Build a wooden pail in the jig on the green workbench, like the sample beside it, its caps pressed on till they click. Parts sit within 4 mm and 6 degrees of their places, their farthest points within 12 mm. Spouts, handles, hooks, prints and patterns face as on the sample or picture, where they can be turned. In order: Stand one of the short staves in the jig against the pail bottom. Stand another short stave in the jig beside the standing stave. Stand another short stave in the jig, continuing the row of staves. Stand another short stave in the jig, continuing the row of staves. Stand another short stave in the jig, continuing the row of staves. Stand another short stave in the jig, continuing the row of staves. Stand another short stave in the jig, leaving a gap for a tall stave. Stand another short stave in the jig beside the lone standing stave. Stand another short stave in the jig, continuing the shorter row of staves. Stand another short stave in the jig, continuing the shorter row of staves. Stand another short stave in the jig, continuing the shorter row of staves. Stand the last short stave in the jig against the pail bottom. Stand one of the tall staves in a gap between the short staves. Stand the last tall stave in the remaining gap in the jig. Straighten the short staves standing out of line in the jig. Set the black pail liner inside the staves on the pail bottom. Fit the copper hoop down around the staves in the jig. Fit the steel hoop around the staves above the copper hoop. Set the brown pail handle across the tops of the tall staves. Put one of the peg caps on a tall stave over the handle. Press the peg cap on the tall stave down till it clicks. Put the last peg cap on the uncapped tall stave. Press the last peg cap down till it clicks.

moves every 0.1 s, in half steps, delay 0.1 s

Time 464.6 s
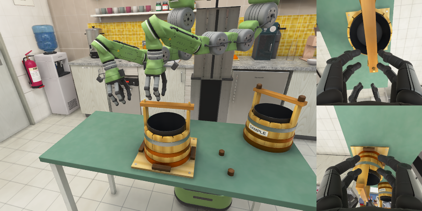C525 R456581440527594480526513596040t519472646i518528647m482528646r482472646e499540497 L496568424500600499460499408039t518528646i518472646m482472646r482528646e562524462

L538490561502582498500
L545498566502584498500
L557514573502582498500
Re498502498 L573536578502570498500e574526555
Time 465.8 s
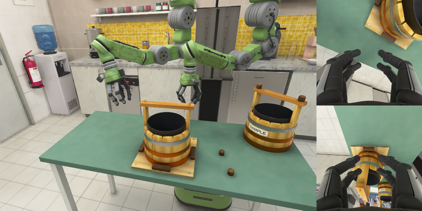C525 R456581440527594480526513596040t519472646i518528647m482528646r482472646e499541497 L538597462499600499402499480039t518528646i518472646m482472646r482528646e608552491

L590582492500534498500
L582564462500552498500
L567542432500568500500
L552524413500578500500
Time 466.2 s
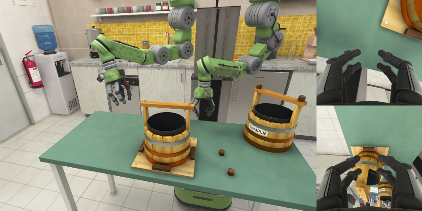C525 R456581440527594480526513596040t519472646i518528647m482528646r482472646e499541497 L557614461500600500400500503039t518528646i518472646m482472646r482528646e624559497

L540512403500584500500
L532502397498586500500
L532498395498586500500
L531498399498582500500
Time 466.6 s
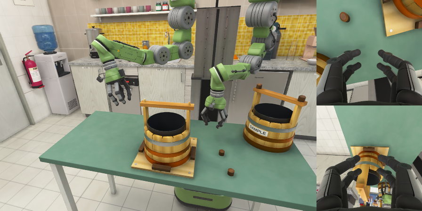C525 R456581440527594480526513596040t519472646i518528647m482528646r482472646e499541497 L566618441499600501419499559039t518528646i518472646m482472646r482528646e622557493

L528500406498576498500
L524504423496564499500
L519514445498548500500
L512528469498528500500
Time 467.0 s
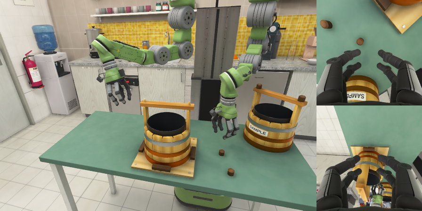C525 R456581440527594480526513596040t519472646i518528647m482528646r482472646e499541497 L571618421500600501461499592039t518528646i518472646m482472646r482528646e617554483

L505542487498512500500
L502540500
hold
hold
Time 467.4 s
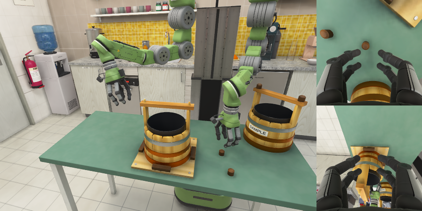C525 R456581440527594480526513596040t519472646i518528647m482528646r482472646e499541497 L573626417500600501473499596039t518528646i518472646m482472646r482528646e616556480

hold
L502500502
L501506496
L501518487
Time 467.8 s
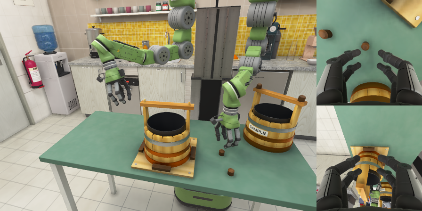C525 R456581440527594480526513596040t519472646i518528647m482528646r482472646e499541497 L572627417500600500473500596039t518528646i518472646m482472646r482528646e616557481

L503528485
L504536489
L503534495
L502528500
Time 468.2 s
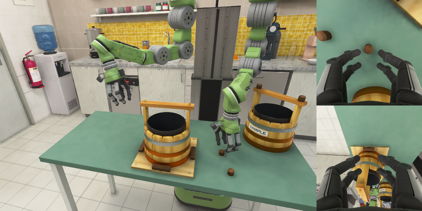C525 R456581440527594480526513596040t519472646i518528647m482528646r482472646e499541497 L572632414500600500473500596039t518528646i518472646m482472646r482528646e614558478

L502518502
hold
hold
hold
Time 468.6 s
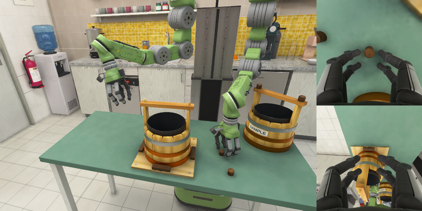C525 R456581440527594480526513596040t519472646i518528647m482528646r482472646e499541497 L573637414500600500473500596039t518528646i518472646m482472646r482528646e614559477

hold
hold
hold
L500500500
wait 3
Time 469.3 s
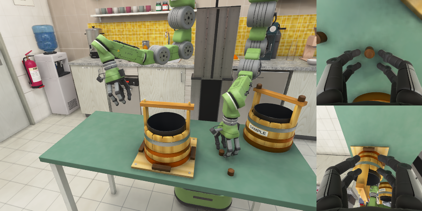C525 R456581440527594480526513596040t519472646i518528647m482528646r482472646e499541497 L572637414500600500473500596039t518528646i518472646m482472646r482528646e614559477

Lt500495500i500505500m500505500r500495500
Lt500489500i500511500m500511500r500489500
Lt500489500i500512500m500511500r500489500
Lt500495500i500505500m500505500r500495500
Lt500493497i500511496m500511496r500489496
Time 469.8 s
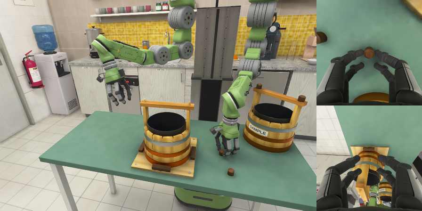C525 R456581440527594480526513596040t519472646i518528647m482528646r482472646e499541497 L572637414500600500473500596022t518518647i518481647m482481646r482519646e614559477

Lt500483492i500525488m500524489r500476489
Lt500473486i500537478m500535479r500465479
Li500538478m500529482r500471482
L502488502t500473487m500524486r500476486
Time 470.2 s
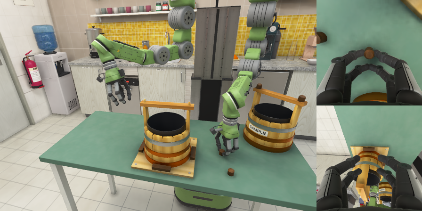C525 R456581440527594480526513596040t519472646i518528647m482528646r482472646e499541497 L572637414500600500473500596017t518516645i518483645m482495640r482505641e614559477

L502466502i500537480m500523487r500477487
L498438498500494500500t500474487
L492414492500482500500i500536481m500522487r500478487
L482396483500470500500t500477489i500535482m500520488r500479488
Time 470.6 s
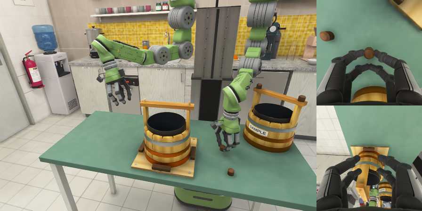C525 R456581440527594480526513596040t519472646i518528647m482528646r482472646e499541497 L572628413500600500470500595017t518516645i518483645m482495641r482505641e614558478

L474386477500458500500t500478489i500534483m500519489r500481489
L469382472500450500500t500478490i500533484m500518490
L467380470502448500500t500479490i500532484r500482490
L463384482502454500500m500517490r500483490
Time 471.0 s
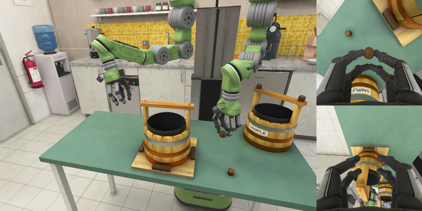C525 R456581440527594480526513596040t519472646i518528647m482528646r482472646e499541497 L566604408499600499442500581017t519516645i518482646m482495641r482505641e611550473

L459390499500460500500t500480491i500531485m500517491r500483491
L454398524500470500500m500516491r500484491
L448408550500484500500i500530485
L440418562m500516492
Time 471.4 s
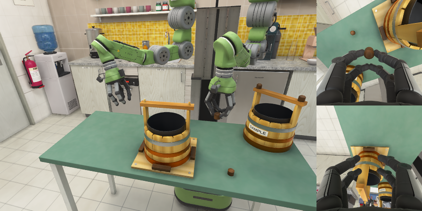C525 R456581439527594480526513596040t519472646i518528647m482528646r482472646e499541497 L556582409500600499423500563017t519516646i518483646m482495641r482505642e604539468

L435426557502506500500
L432434535502518500500
L434444506500532500500t500481491i500529486m500515492r500485492
L443456490500534500500
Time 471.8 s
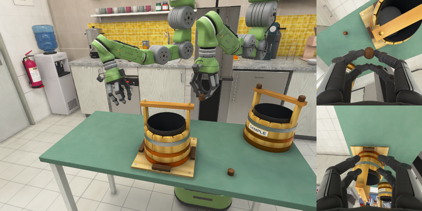C525 R456581440527594480526513596040t519472646i518528647m482528646r482472646e499541497 L542567419500600500428500569017t519516646i518483646m482495642r482505642e597529470

L458468485500528500500
L475480491500518502500
L494490499500508502500
hold
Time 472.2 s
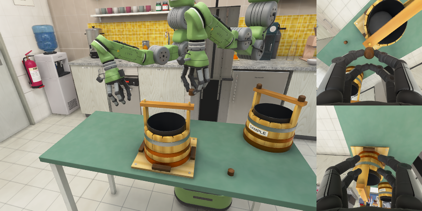C525 R456581439527594480526513596040t519472646i518528647m482528646r482472646e499541497 L533561416500600500441500581017t519516646i518483646m482495642r482505642e590521465

L505498503
hold
L500506498
L495520495
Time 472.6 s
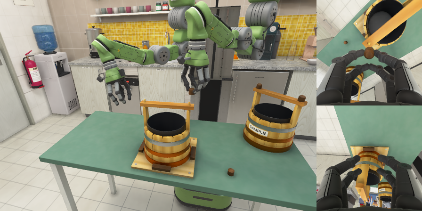C525 R456581440527594480526513596040t519472646i518528647m482528646r482472646e499541497 L534561416500600500441500581017t519516646i518483646m482495642r482505642e589521465

L492528493
L493530495
L498526498
L502520500
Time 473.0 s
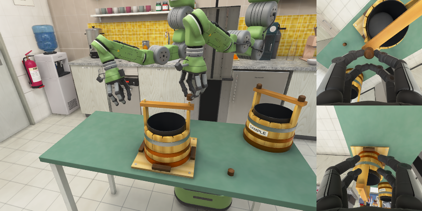C525 R456581440527594480526513596040t519472646i518528647m482528646r482472646e499541497 L532567415500600500441500581017t519516646i518483646m482495642r482505642e588524464

L502516502
L502516502
L503518503
L502516502
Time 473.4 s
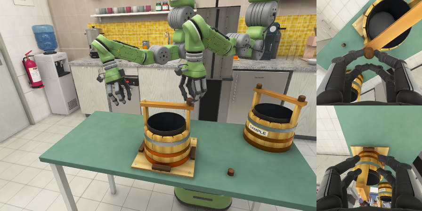C525 R456581440527594480526513596040t519472646i518528647m482528646r482472646e499541497 L532571415500600500441500581017t519516646i518483646m482495642r482505642e588527464

L502510502
hold
L504508501
hold
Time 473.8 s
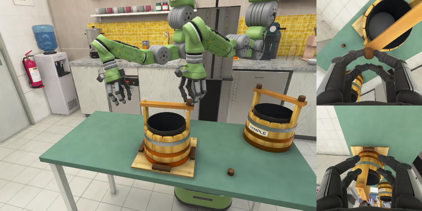C525 R456581440527594480526513596040t519472646i518528647m482528646r482472646e499541497 L531572415500600500441500581017t519516645i518482646m482495642r482505642e588528464

hold
L502502502500500500500t500490496i500516494m500508496r500492496
L502496502t500501500i500500501m500501500r500499500
L503494503i500499500m500499500r500501500
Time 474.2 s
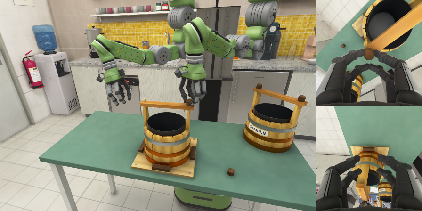C525 R456581440527594480526513596040t519472646i518528647m482528646r482472646e499541497 L531572414499600500441500581017t519516645i518483646m482494642r482506642e588529464

Lt500502500i500498500m500499500r500501500
L505490503t500502500i500498500m500498500r500502500
L505482503t500503500i500498500m500498500r500502500
L505474503t500503500i500497500m500497500r500503500
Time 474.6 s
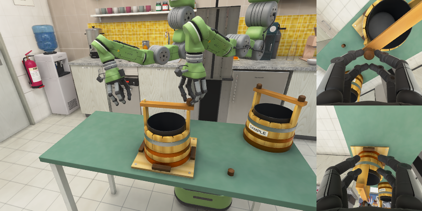C525 R456581440527594480526513596040t519472646i518528647m482528646r482472646e499541497 L531571415500600500441500581023t519519646i518480646m482492642r482508642e588528464

L507472503m500492501r500508501
L507478503m500489503r500511503
Lt500501501m500489503r500511503
L502498502t500501501m500492503r500508503
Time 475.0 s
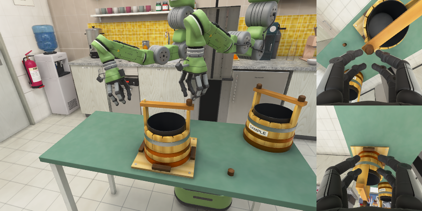C525 R456581440527594480526513596040t519472646i518528647m482528646r482472646e499541497 L532567415499600500441500581028t519521646i518478646m482484644r482516644e589525464

Lt500501501
Lt500498500i500502500m500500501r500500501
Lt500495500i500504500m500504500r500496500
Lm500504500r500496500
Lt500495500i500504500m500504500r500496500
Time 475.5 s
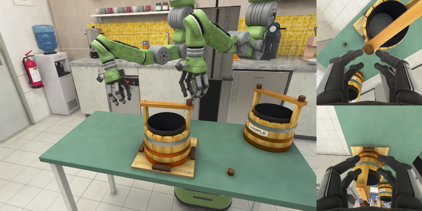C525 R456581440527594480526513596040t519472646i518528647m482528646r482472646e499541497 L532567415500600500441500581026t519520646i518479646m482480646r482520646e588525464

Lt500495500i500504500m500504500r500496500
Lt500495500i500504500m500504500r500496500
Lt500495500i500504500m500504500r500496500
Lt500495500i500504500m500504500r500496500
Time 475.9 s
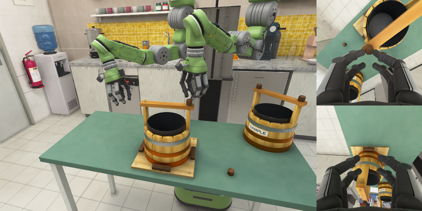C525 R456581440527594480526513596040t519472646i518528647m482528646r482472646e499541497 L532567415500600500441500581015t519514646i518483646m482484646r482516646e588525464

Lt500495500i500504500m500504500r500496500
Lt500495500i500504500m500504500r500496500
Lt500495500i500505500m500504500r500496500
Lt500496500i500505500m500504500r500496500
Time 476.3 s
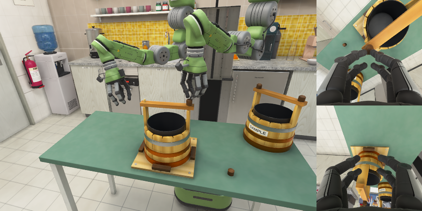C525 R456581440527594480526513596040t519472646i518528647m482528646r482472646e499541497 L532567415500600500441500581004t519508646i518488646m482489646r482511646e588525464

L502500502i500505500m500504500r500496500
L502506502i500505500m500504500r500496500
L502512502t500497499i500504499m500503499r500497499
L503516503t500488494i500516492m500515492r500485492
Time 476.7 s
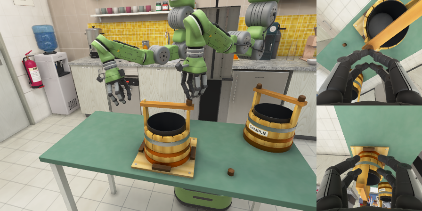C525 R456581440527594480526513596040t519472646i518528647m482528646r482472646e499541497 L532567415499600499441500581000t519505647i518492647m482493647r482507647e588525464

L503522503502500498500t500478487i500529482m500528482r500472482
L502528502t500473482i500537474m500536474r500464474
L504530501m500535476r500465476
L504530501t500475484m500534476r500466476
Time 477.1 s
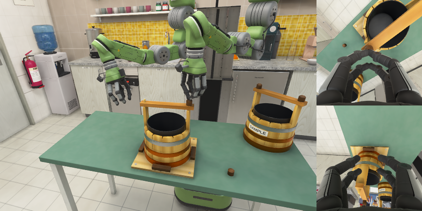C525 R456581440527594480526513596040t519472646i518528647m482528646r482472646e499541497 L531568415499600499441500581000t518503645i518493645m482495645r482505645e588526464

hold
Li500536476
hold
L507528503
L507516503
